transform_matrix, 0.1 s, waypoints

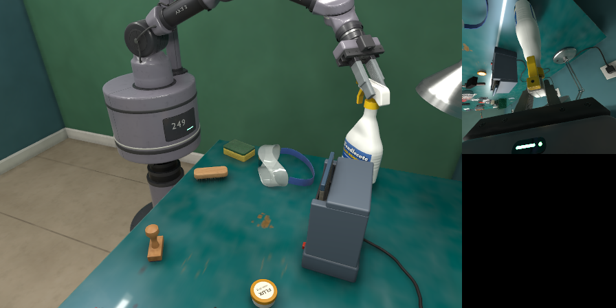R 768 147 281, 66 -38 -65, 50 87 0, 27. Camera 1018 -638 556, -60 62 -51, 74 68 -4
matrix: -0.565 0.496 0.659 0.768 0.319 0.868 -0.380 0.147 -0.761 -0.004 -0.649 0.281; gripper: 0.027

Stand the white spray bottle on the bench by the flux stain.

matrix: -0.557 0.496 0.666 0.745 0.320 0.868 -0.378 0.111 -0.766 0.002 -0.643 0.337; gripper: 0.000
